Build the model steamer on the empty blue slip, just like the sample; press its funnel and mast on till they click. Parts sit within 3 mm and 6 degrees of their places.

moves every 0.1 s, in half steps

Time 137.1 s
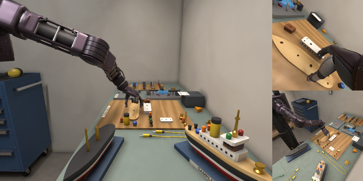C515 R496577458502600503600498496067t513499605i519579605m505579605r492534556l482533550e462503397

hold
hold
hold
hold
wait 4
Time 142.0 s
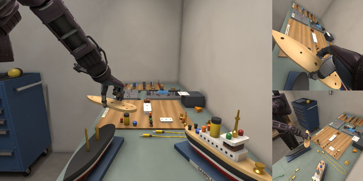C515 R476548390498600504561498579053t513506605i520572605m505572605r491535547l482535543e440459330

R473474400500458500500
R473474402499458502500
R471478406499458502500
R472480412499458502500
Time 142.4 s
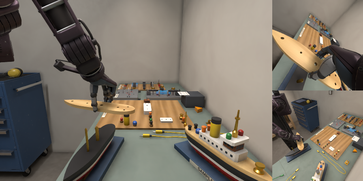C515 R471544370497600503536498593053t513506605i520572605m505572605r491535547l482535543e437443335

R473482423499458502500
R477484437499460502500
R481486453499458502500
R484490468499458502500
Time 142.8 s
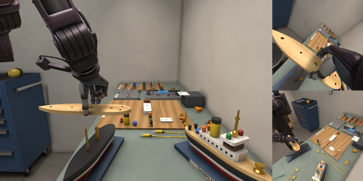C515 R466541357495600502508498600053t513506605i520572605m505572605r491535547l482535543e437440337

R488494484499458502500
R491496495499460502500
R494498507499460502500
R495500511500458500500
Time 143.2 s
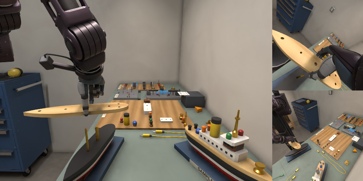C515 R465540356494600500479498598053t513506605i520572605m505572605r491535547l482535543e440441339

R494500513500458500500e515510506
R494498515500458500500e515510506
R494498515499460502500e516510509
R494500513499460502500
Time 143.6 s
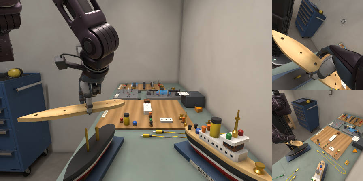C515 R464540358493600499452498588053t513506605i520572605m505572605r491535547l482535543e443442341

R496500513500460500500
R494500513500458500500
R494498513498458499500
R492498512498458499500
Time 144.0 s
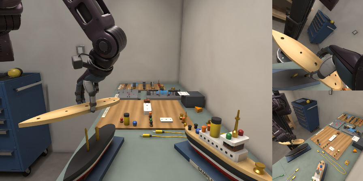C515 R463540360494600496429499570053t513506605i520572605m505572605r491535547l482535543e446443343

R492498512500460500500
R494500513500460500500
R494500513500458500500
R494498513500458500500
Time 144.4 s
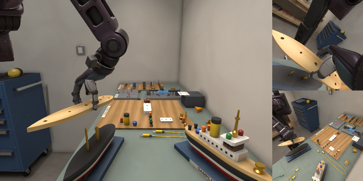C515 R462540362496600495412499547053t513506605i520572605m505572605r491535547l482535543e448444345

R494498513500462500500
R495500511498466499500
R493508508498474501500
R496520505500484500500
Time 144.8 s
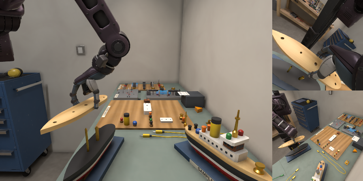C515 R461541364497600493404498527053t513506605i520572605m505572605r491535547l482535543e450445347

R497524503500492500500
hold
hold
hold
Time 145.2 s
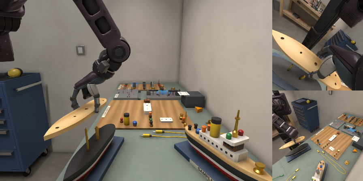C515 R461544364497600493403499525053t513506605i520572605m505572605r491535547l482535543e451448347

hold
hold
R499500502
R499500504
hold
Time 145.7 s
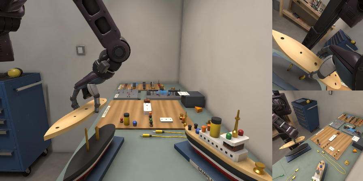C515 R461544364497600493403499525053t513506605i520572605m505572605r491535547l482535543e451448347

hold
hold
hold
R499498502
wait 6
R511504499
R522510496
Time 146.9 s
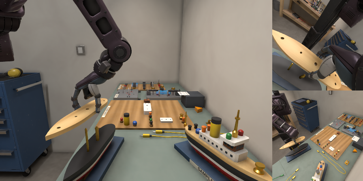C515 R463545364497600493403499525053t513506605i520572605m505572605r491535547l482535543e451448347

R531514495502500499500
R531516495
R521516498
R509516498
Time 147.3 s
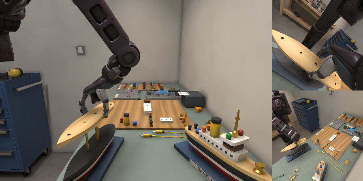C515 R468548363497600495403499525053t513506605i520572605m505572605r491535547l482535543e453454347

R501512502
R499508502
R497504503
R495502503
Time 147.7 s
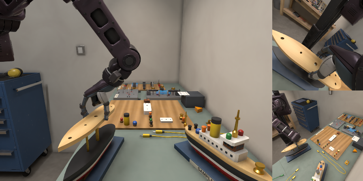C515 R468550363497600495403499525053t513506605i520572605m505572605r491535547l482535543e454456347

R496502501
R498502499
R500502500
R502500501
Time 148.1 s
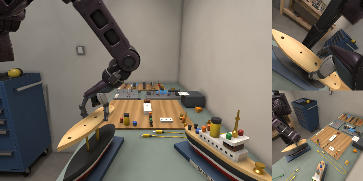C515 R468551363497600495403499525053t513506605i520572605m505572605r491535547l482535543e454456347

R501500502
R499500504
R497500503
hold
hold
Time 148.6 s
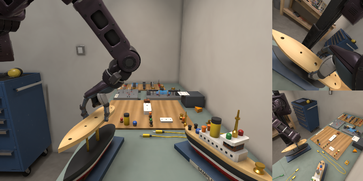C515 R468551363497600495403499525053t513506605i520572605m505572605r491535547l482535543e454457347

R498504499505500497500
R496510499511500497500
R497514497516500496500
R499516498516500496500t501530494i500485498r500501499
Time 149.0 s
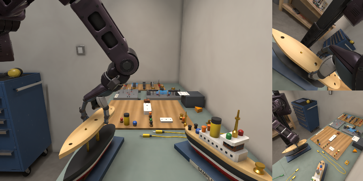C515 R468553363499600503403499525053t513506605i520572605m505572605r491535547l482535543e453457346

R498518499511500497500
R498520501
R498522501
R498522501
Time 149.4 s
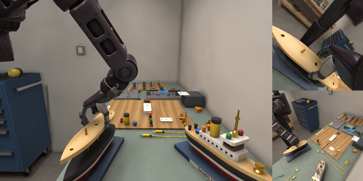C515 R468557363500600506403499525053t512506605i520572605m505572605r491536547l482535543e454461345

R498526501
R499530502
R499528502496500501500
R499524502489500501500
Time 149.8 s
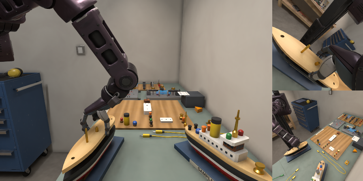C515 R468563363500600504403499525053t512506605i521572605m505572605r491536547l482535543e455466345

R499522504487500502500
R499518504487500502500
R499516502489498503500
R499514502491498502500
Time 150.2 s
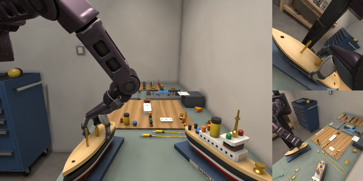C515 R468567363498600496403499524053t512506605i520572605m505572605r491536547l482535543e455472345

hold
R498502501498500499500t503530495m499485497
hold
hold
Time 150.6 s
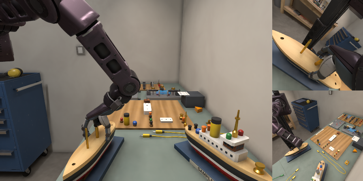C515 R468568363498600495403499524053t513506605i520572605m505572605r491536547l482535543e455473345

Rt502523497i499489499m500489498
Rt500508500i500496500m500496500
Rt500499500i500501500m500501500
Rt500497500i500503500m500503500
Rt500496500i500505500m500505500
Rt500492499i500509500m500509500r500499504l500498502
Rt500495500i500505500m500505500r500499503l501498503
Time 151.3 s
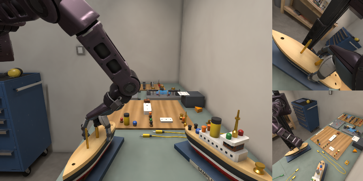C515 R468568363498600495403499524065t513500604i520578605m505578605r491536547l482535543e455473345

Rt500498500r500498506l500499504
R499498502r500500503l500500502
R499486502r500500503l500500501
R498472501t500501500r500500502l500500501
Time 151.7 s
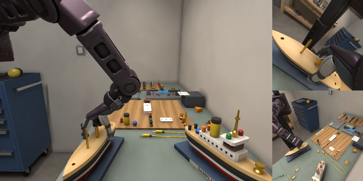C515 R468567363498600495403499524069t512498604i520580605m505580605r491535552l482534547e455472345

R495464503500504500500
R493466502500510500500r500500502l500500501
R488472505500520500500l500500501
R484478506499530502500r500500501l501500501
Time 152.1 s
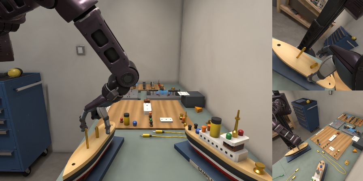C515 R467561363498600495405499531069t512499604i520580605m505580605r492535555l481533548e455465345

R482480505499536502500r500499501l501500501
R480480504500538500500l500500501
R477480506500540500500l500500501
R477478506500542500500
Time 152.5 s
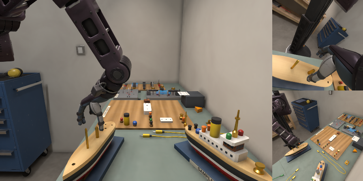C515 R463557364496600495416499554069t513499604i520580605m505580605r492534556l482533549e453458345

R477478506500542500500
R477478506500542500500
R477478506502540501500
R477478506502540501500
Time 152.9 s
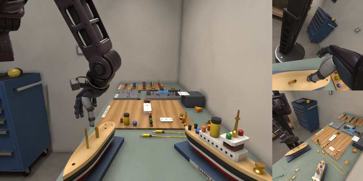C515 R459553365495600497435499576069t512499604i520580605m505580605r492534556l482533549e450450344

R477480506500540500500
R477480506500542500500
R477478506500542500500
R477478506500542500500
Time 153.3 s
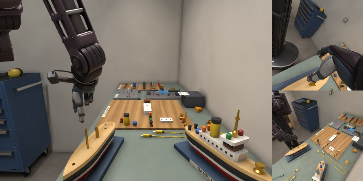C515 R455549365494600499459499591069t512499604i520580605m505580605r492534556l482533549e445444341

R477478506500542500500
R479478506500540500500
R481480509500540500500
R484482512500540500500
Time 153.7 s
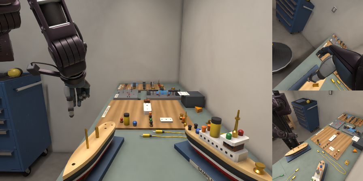C515 R451544366494600500487499599069t512499604i520580605m505580605r492534556l482533549e438439338

R492486519500540500500
R503492526500540500500
R517498534500538500500
R527504541500536500500
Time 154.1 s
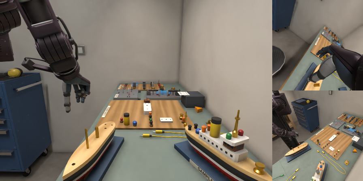C515 R451543371495600502514499599069t512499604i520580605m505580605r492534556l482533549e433438334

R537508551500536500500
R544512557500536500500
R550516563501536498500
R557518567501534498500
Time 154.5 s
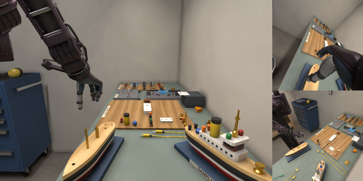C515 R460545381495600503538499592069t512499604i520580605m505580605r492534556l482533549e434445331

R561520568501534498500
R561522568500534500500
R561522568501534498500
R561520568501534498500
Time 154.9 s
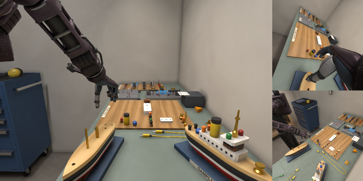C515 R472550394496600505559499581069t512499604i520580605m505580605r492534556l482533549e439461329

R561520568501534498500
R563520569498534499500
R563520571499534498500
R561522570499534498500
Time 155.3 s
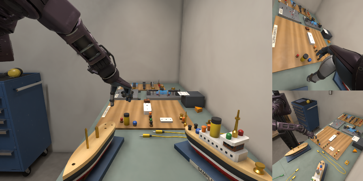C515 R485554408497600505576499565069t512499604i520580605m505580605r492534556l482533549e449473337

R561522568501536498500
R562522566501536498500
R561520568501534498500
R559522568500534500500
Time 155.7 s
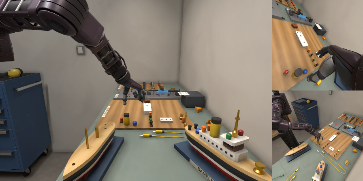C515 R498558421499600506590498545069t512499604i520580605m505580605r492534556l482533549e459480353

R559522568500534500500
R560522566499534498500
R560522566499534498500
R560522566500534500500
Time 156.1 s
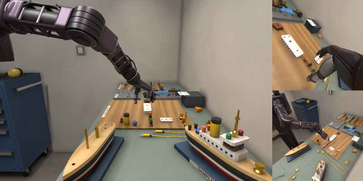C515 R510563435500600506598499522069t513499604i520580605m505580605r492534556l482533549e465487371

R560522566500534500500
R557520563499532498500
R544518550499526498500
R529512536501518498500
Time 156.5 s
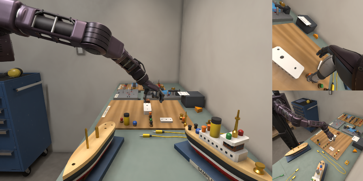C515 R522567447501600505600499501069t513499604i520580605m505580605r492534556l482533549e466493391

R516506517501510498500
hold
hold
R496498499500500500500
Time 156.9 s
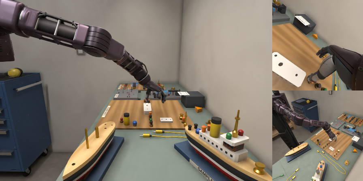C515 R524568449502600505600498496069t512499604i520580605m505580605r492534556l482533549e465495396

hold
hold
B500504500
B501516500
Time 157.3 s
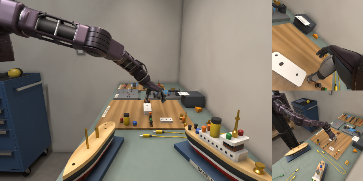C515 R523568450502600505600499496069t512499604i520580605m505580605r492534556l482533549e465495396

B503529500
B503532500
B502524500
hold
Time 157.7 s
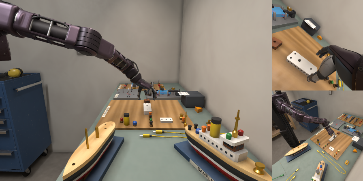C515 R513567459502600505600498496069t513499604i520580605m505580605r492534556l482533549e456495404

hold
hold
hold
hold
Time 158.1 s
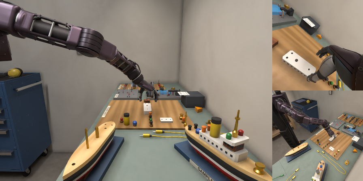C515 R515568457502600505600499496069t512499604i520580605m505580605r492534556l482533549e456495404

hold
hold
hold
R499516498
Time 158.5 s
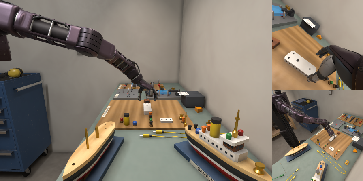C515 R515568457502600505600498496069t512499604i520580605m505580605r492534556l482533549e456495404

R498530499
R498536499
R498532499
R499520498
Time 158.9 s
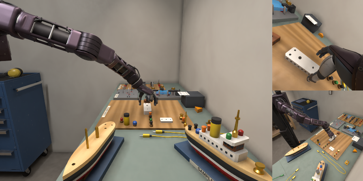C515 R515575457502600505600499496069t513499604i520580605m505580605r492534556l482533549e454499407

hold
hold
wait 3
R496498499
hold
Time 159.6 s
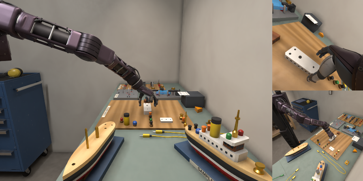C515 R515575457502600505600498496069t512499604i520580605m505580605r492534556l482533549e454500407

hold
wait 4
R496508499t500505500i500494500m500495500l500499501
R496520499
R496526501t500505500i500494500m500495500
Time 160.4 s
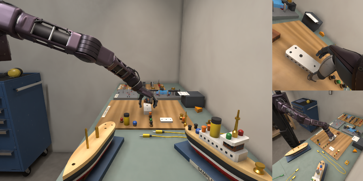C515 R515578457502600505600498496060t513503604i520575605m505576605r492534556l482532550e453501408

R498524499t500505500i500495500m500495500
R498520499i499498500m500498500
R498518499t500513499i499493500m500494499r500500498l501501498
Rt500505500i500497500m500497500r500500499l501500500
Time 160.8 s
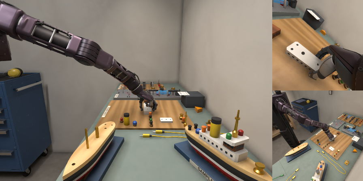C515 R515583457502600505600499496046t513511604i519569605m505571605r492534555l482533549e452504411

Rt501514499i500493500m500492499r500500498l501501498
Rt500495500i500503500m500501500r500500501l500500501
hold
Rt500491500i500504500m501504501
